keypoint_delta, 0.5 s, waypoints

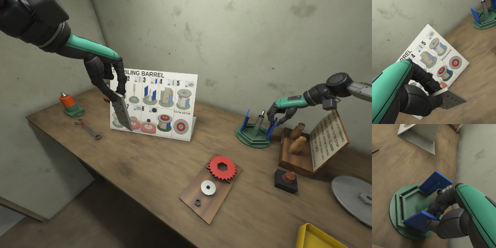R 382 384 452, -2 100 1, -81 -2 58, 2, tips 15 39 125, 24 55 126, 7 57 125, -10 43 56, -22 41 51. L -171 169 303, 0 100 1, -50 1 -86, 1, tips 15 -38 125, 23 -53 126, 7 -55 126, -10 -43 56, -22 -42 51. Base. Head 0 36. Camera 494, 0 66 76, 100 0 0

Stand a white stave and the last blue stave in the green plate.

R500500500513501491487500509t500492500i500508500m500507500r500499502l501498503 L500500500502500504498500496t505486495i499510496m499505497r500500500l500500500
